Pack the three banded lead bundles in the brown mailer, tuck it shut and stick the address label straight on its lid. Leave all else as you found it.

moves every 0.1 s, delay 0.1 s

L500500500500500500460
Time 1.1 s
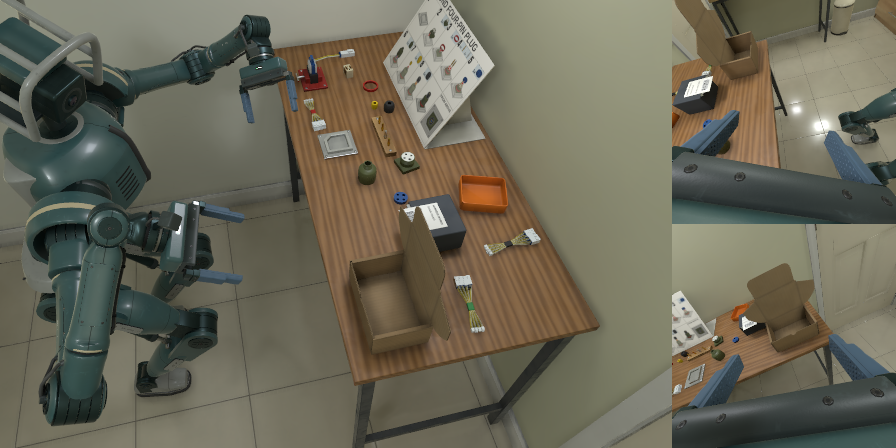C554 R457688375587548511505513401110e390714319 L460715490518561423407536507110e400729561

L505502503500494501460
L512505507501485503460
L518507511501478505460
L521508513500473506460
L522509514500471507466
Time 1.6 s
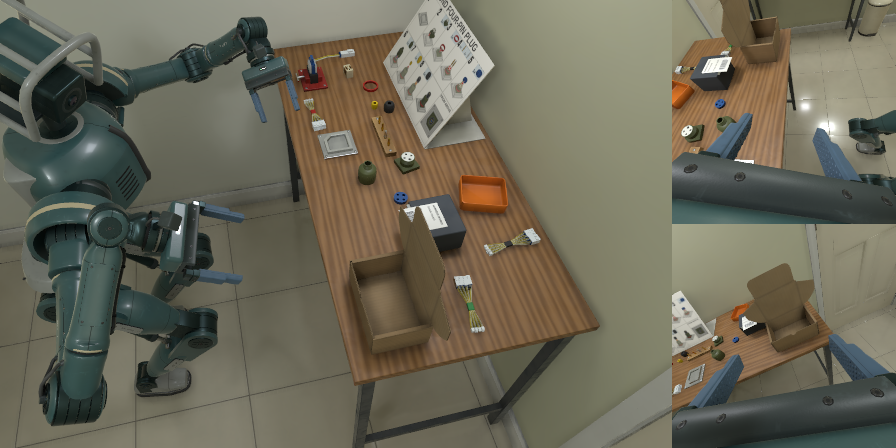C554 R457688375587548511505513401110e390714319 L467718494536564432407530478070e397729563

L522510514500470507500
L521510513500470506500
L519509513500471506500
L518509514499471507500
L518510513498470507500
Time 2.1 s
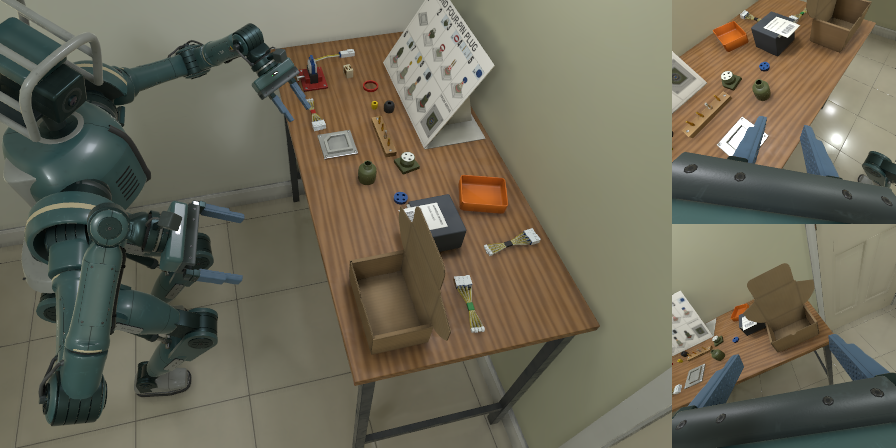C554 R457688375587548511505513401110e390714319 L478723501559570459430519431045e398726563

L517509512498472506500
L514508511498475505500
L509506507499483503500
hold
L500500500500499500500
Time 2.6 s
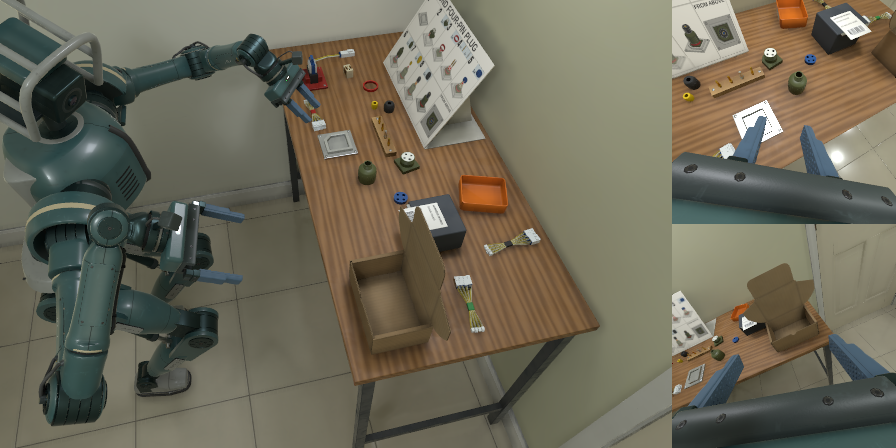C554 R457688375587548511505513401110e390714319 L485727506564574481458513410045e402725560

L500500500
hold
B502499499
B506495497
B513490495
B519485492
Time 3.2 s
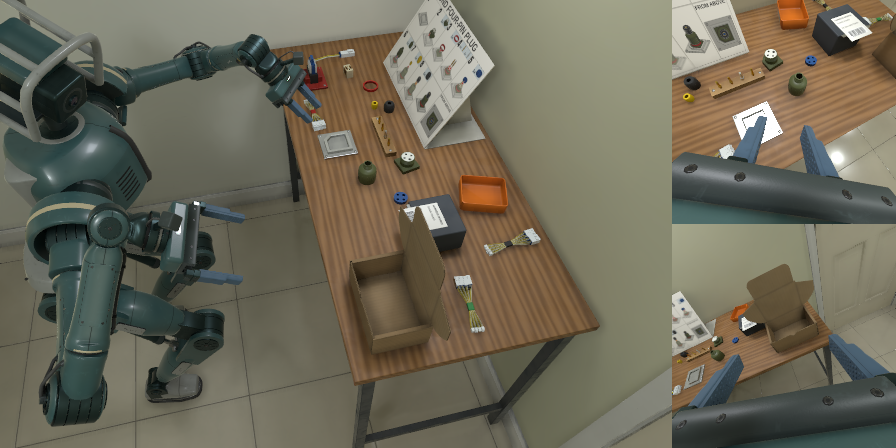C554 R458688373587548511505513401110e392714317 L487727504564574480458513410045e406725558

B525481490
B530477487
B535473485
B539470484
B543467483
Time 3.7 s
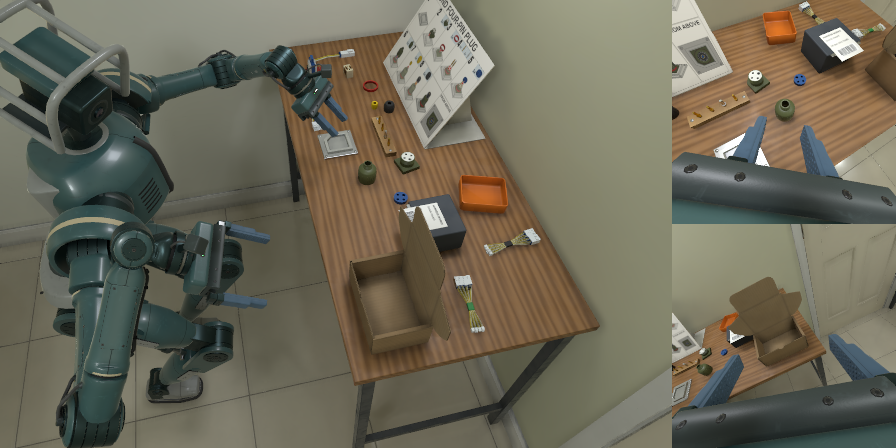C554 R473688359587548506500513401110e404714305 L507727488563574477454513412045e431725545

B545465481
B547463480
B548462479
B548462480
B547463480
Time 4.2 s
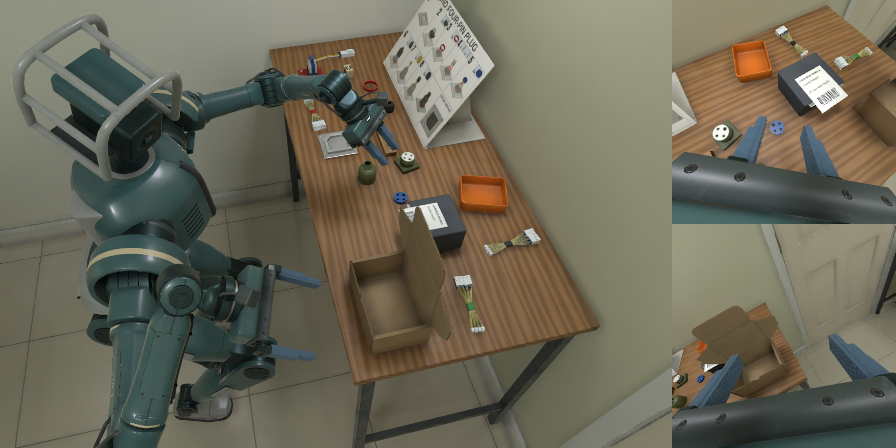C554 R494688335588548500493513401110e423714285 L539727461561574473447513416045e467725523

B546465481
B544466481
B540468483
B537471484
B533475486
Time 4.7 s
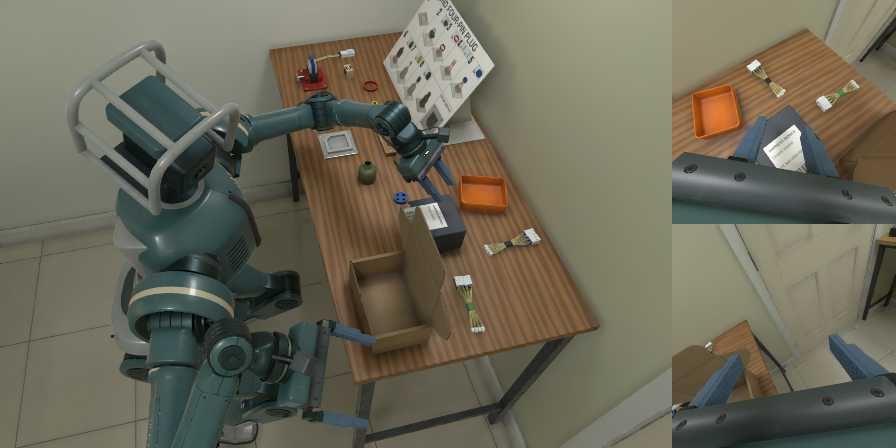C554 R513688310587548494486513402110e437714267 L566727433559574468441513420045e498725501

B528479488
B522483491
B516488493
B510493496
hold
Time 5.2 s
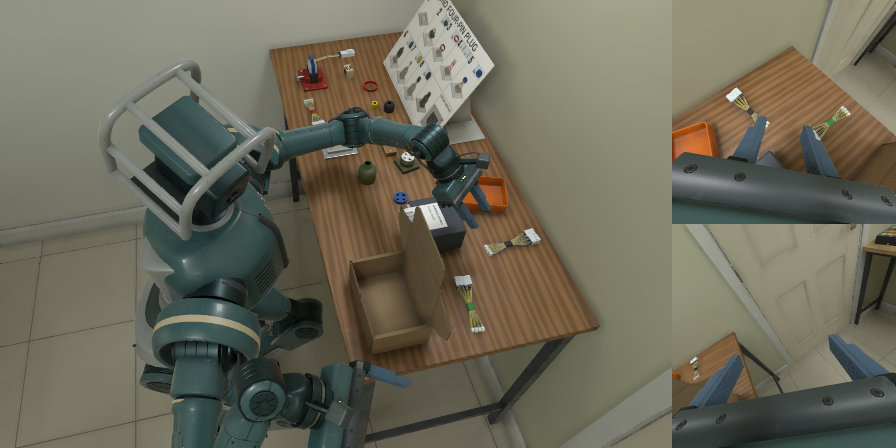C554 R522688297587548491482513403110e444714259 L580727418558574466438513422045e512725490

hold
hold
hold
hold
L509507504500493502500
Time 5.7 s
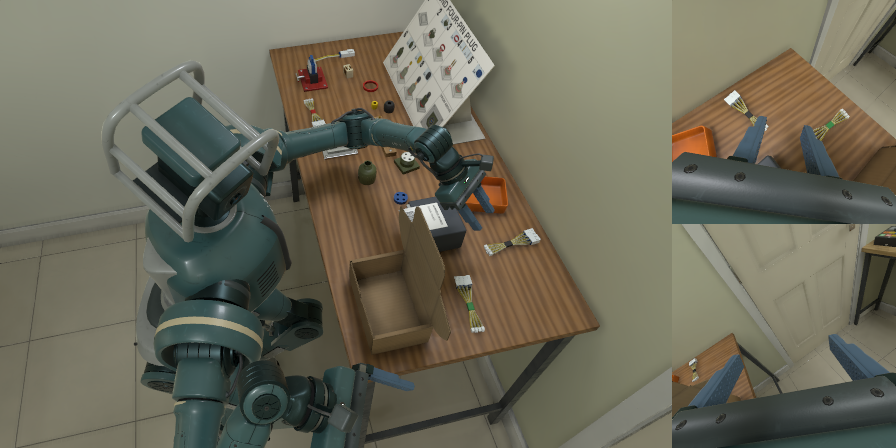C554 R523688297587548490482513403110e444714258 L580727417558574466438513422045e513725490

L519514508500485505500
L524521510500479508500
L525525512499476510500
L522521512499475512500
L518513511500475513500
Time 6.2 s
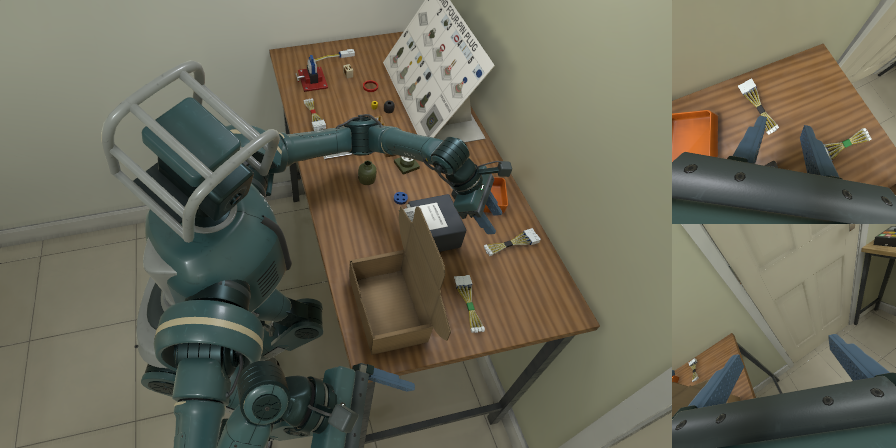C554 R523688297587548490482513403110e444714258 L592737422556582485467506406045e518724480

L515506509500475514500
L513505508499475514500
L512507506498476514500
L512511506497477513500
L509518505497482510500
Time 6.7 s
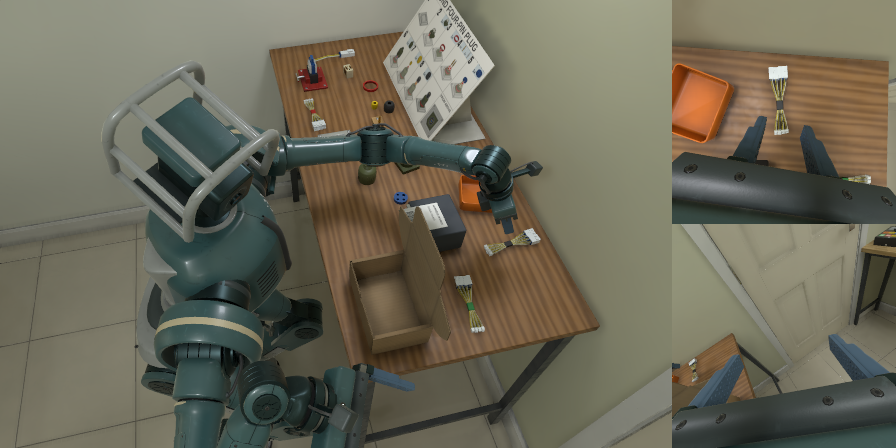C554 R523688297587548490482513403110e444714258 L600741427534594505512501401045e524716463

L506522504498488506500
L503515502499494503500
L501505500
hold
hold
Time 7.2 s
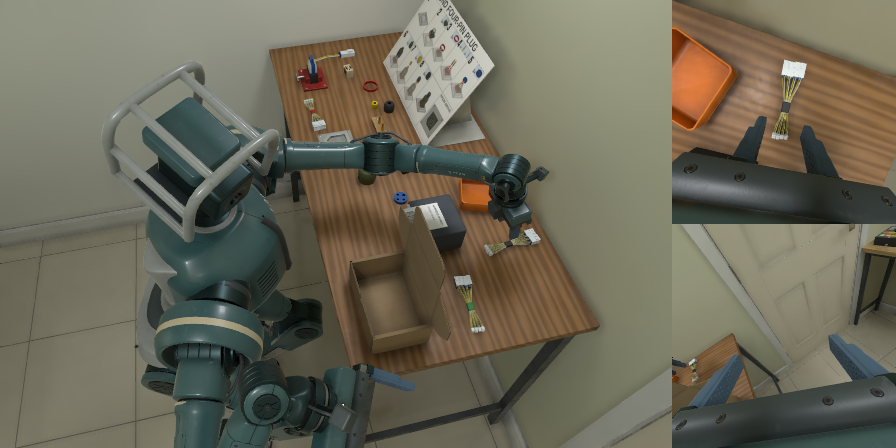C554 R523688297587548490482513403110e444714258 L602748428525597507528500404045e525716459

L506510501500499500486
L510521501
L511526501500499500500
L510525501
L507522501501499499500
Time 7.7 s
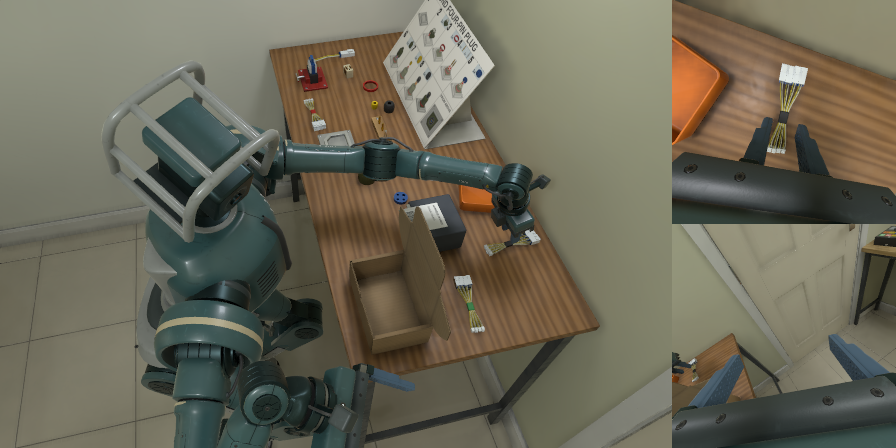C554 R523688297587548490482513403110e444714258 L606756428524597507529500404031e525717455

L505519500
L503518501500500500500
L502516501
L501510500
hold
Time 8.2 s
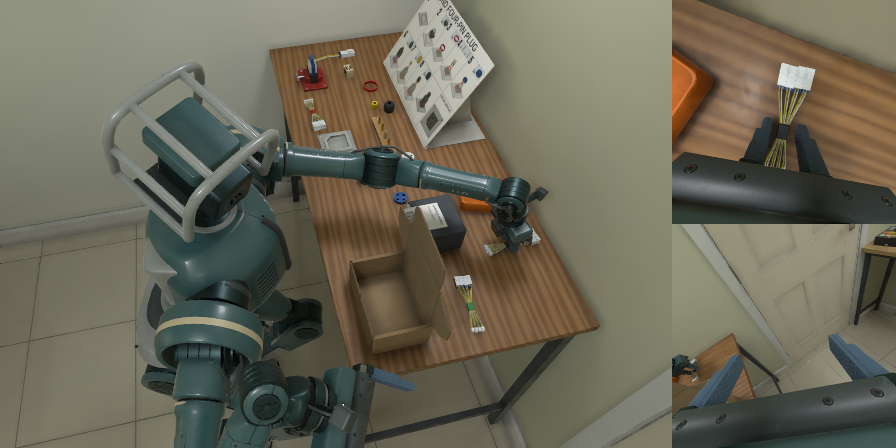C554 R523688297587548490482513403110e444714258 L608766429525597508530500404031e525720452

hold
hold
hold
L500500500500500500478
hold
hold
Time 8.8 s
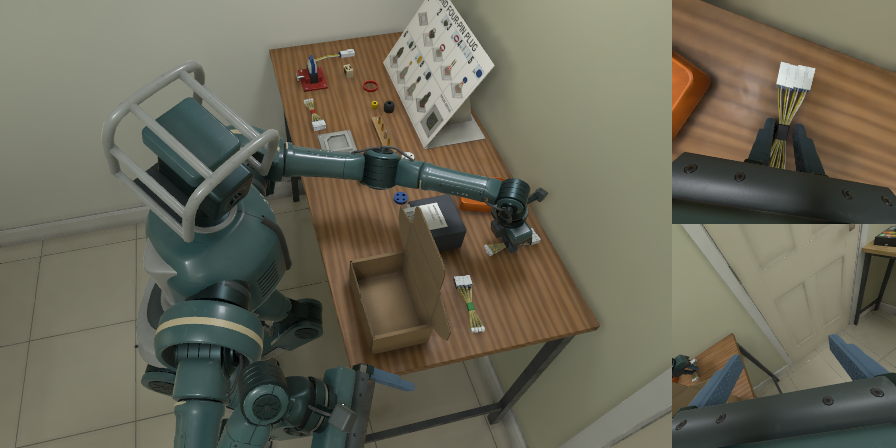C554 R523688297587548490482513403110e444714258 L608766429525597508530500404016e525720452

hold
hold
hold
L500483500
L499465500500501500500
L494456499500508498500
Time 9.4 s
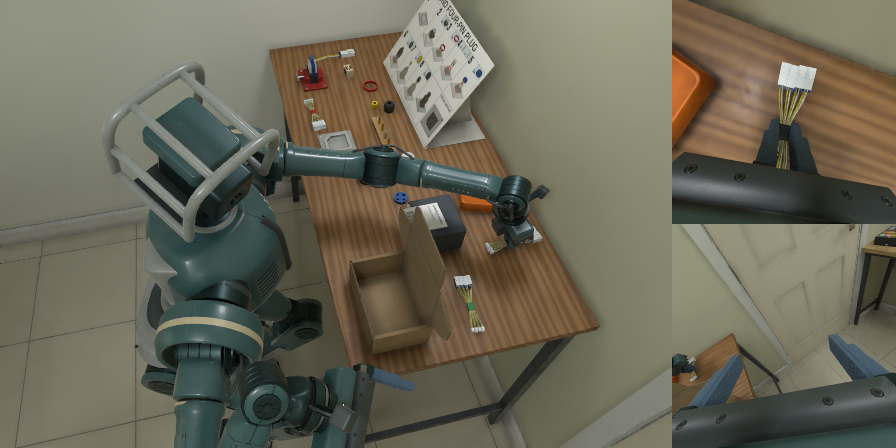C554 R523688297587548490482513403110e444714258 L608759429525597508529500404014e525717452

L488457497500515496500
L481458497500522495500e495504533
L475459495499526494500
L469463495499527494500
L464466495499528494500
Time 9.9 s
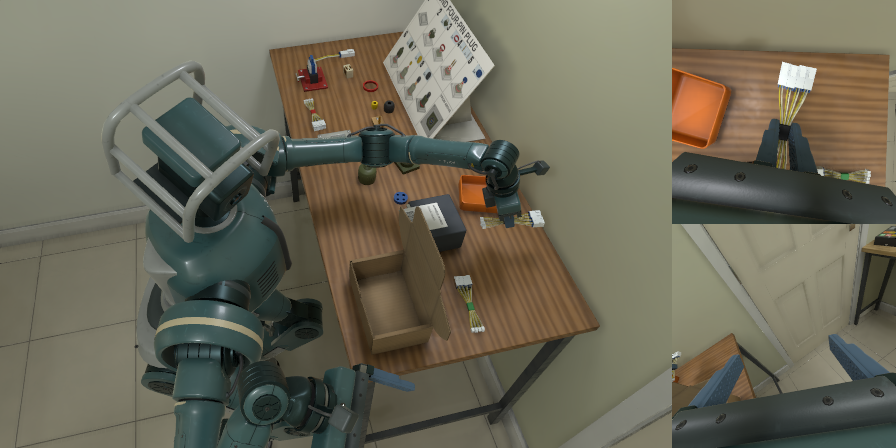C554 R523688297587548490482513403110e444714258 L598738427535594497493499400014e524717466

L460469495499529494500
L457471495498529494500
L455472496497529494500e485500532
L455473495496528494500e484495532
L458477495496525495500
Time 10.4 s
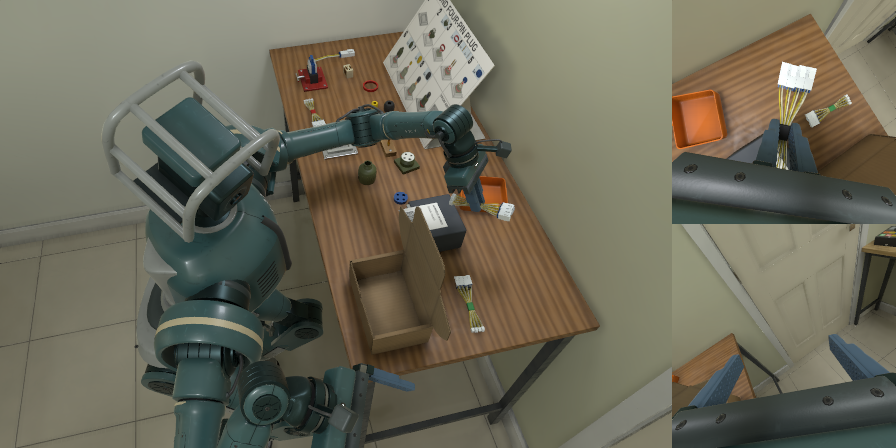C554 R523688297587548490482513403110e444714258 L573720424538588471439500421014e515718488

L465481496497521496500
L480490498498512498500
L493497499499504500500
hold
hold
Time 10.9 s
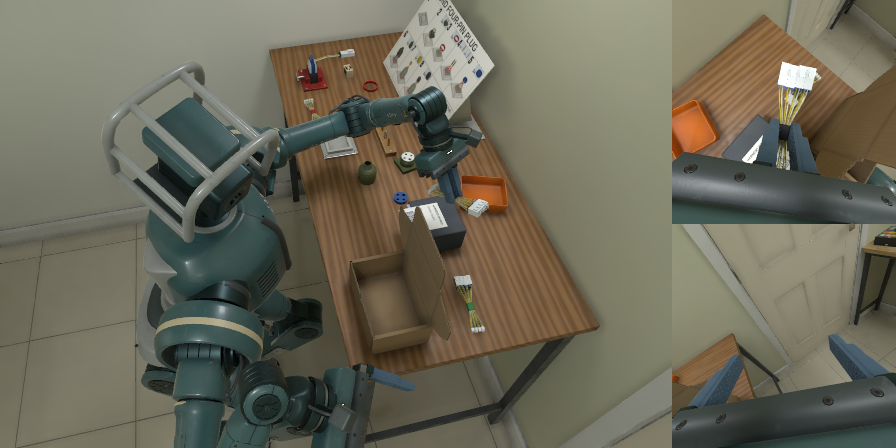C554 R523688297587548490482513403110e444714258 L563715423534586461425501434014e512717492

hold
B498497505
B494491514
B490484525
B486478534
B484473541
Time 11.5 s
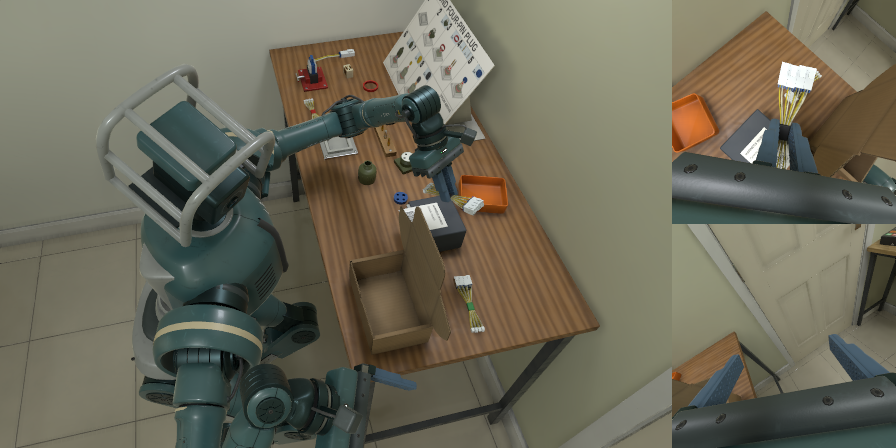C554 R524688297587548494486513402110e447714255 L559715425536585463427500431014e506717492

B482469547
B481466552
B480465554
B480465553
B480467551
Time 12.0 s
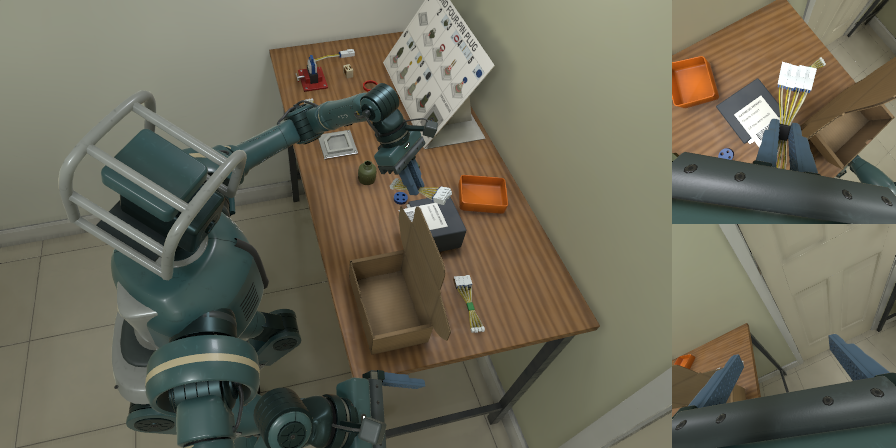C554 R530688298587548510504513401110e462714243 L541715430542585470441500419014e477718486

B482470547
B484473542
B487478534
B491484525
B494491515
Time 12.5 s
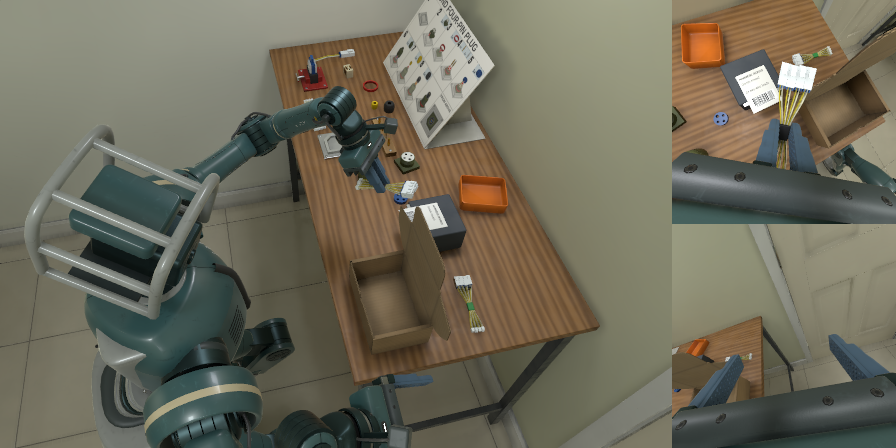C554 R536688300584548525522513403110e480714233 L523715432547585478457501410014e449718475

hold
hold
hold
hold
hold
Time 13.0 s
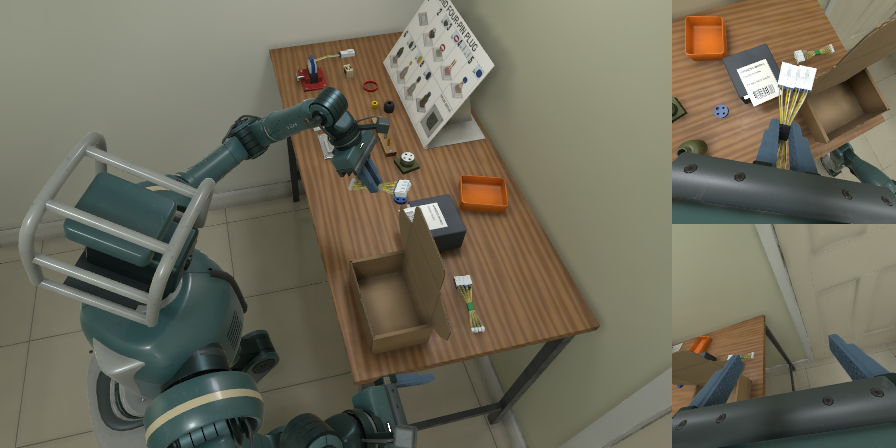C554 R536688300583548527523513404110e481714233 L521716432547586479458500409014e447718475

L492503485499508499500
L484507469499518499500
L483511456499525499500
L487515448499529500500
L498519444502530502500
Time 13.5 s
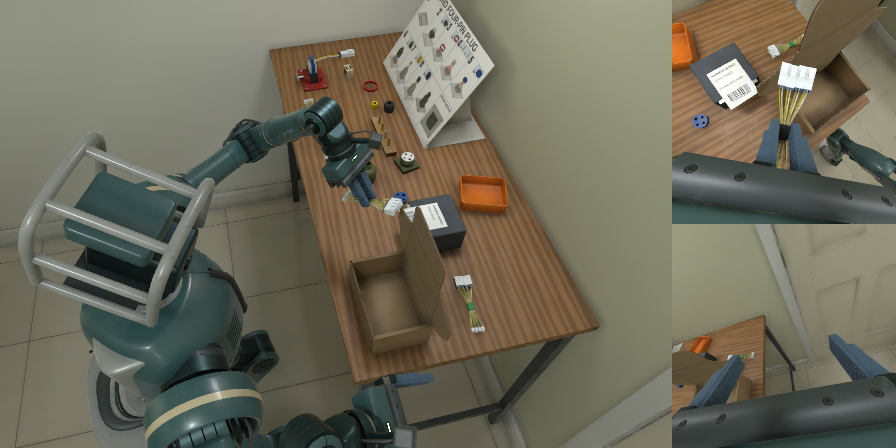C554 R536688300583548527523513404110e481714233 L515719417540585465434500425014e450722472

L507520444505530503500
L507518445508530504500e537492468
L503516451509527504500e532485470
L505518466508520503500e523489476
L509521481505513502500
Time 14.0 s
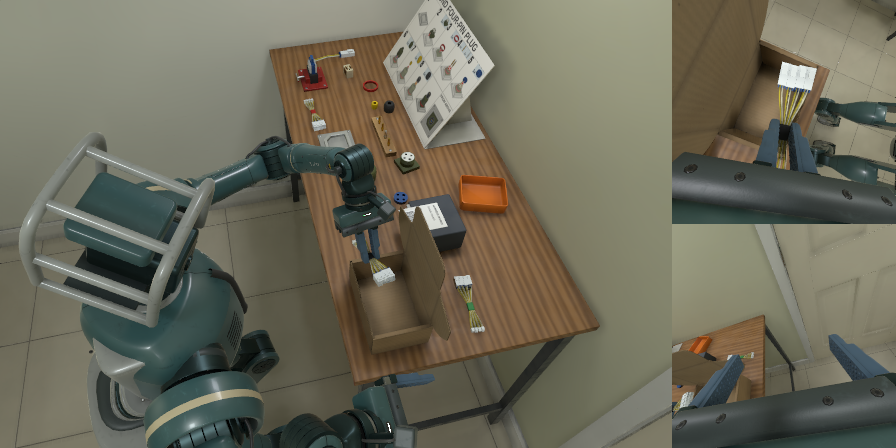C554 R536688300583548527523513404110e481714233 L517729389512591461405500470014e467719456

L507514492502506501500
hold
L500500500
hold
L501502500501500500500
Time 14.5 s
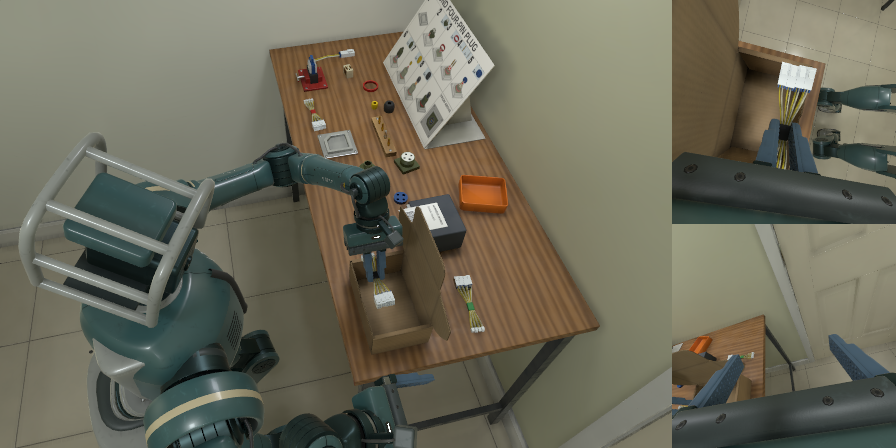C554 R536688300583548527523513404110e481714233 L519734385508593463402500478014e469719454

L507513501503500501500
L513525501506500501500
L516533501507500501500
L515536501507501501500
L511536501505501501500
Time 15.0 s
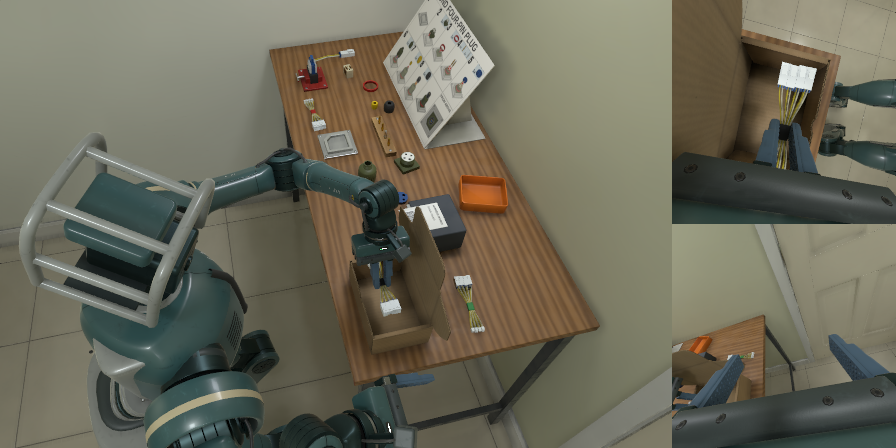C554 R536688300583548527523513404110e481714233 L524746386506596472402500479014e471722449

L506533500
L502527500
L501521501
L501519501
L501518500
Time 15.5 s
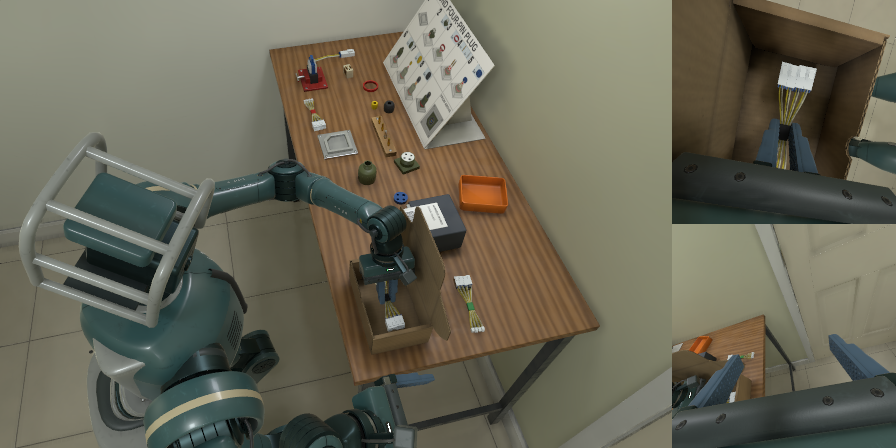C554 R536688300583548527523513404110e481714233 L527761386506597474402500479014e470728449

L500511500
L500503500
hold
hold
L500500500500500500531
hold
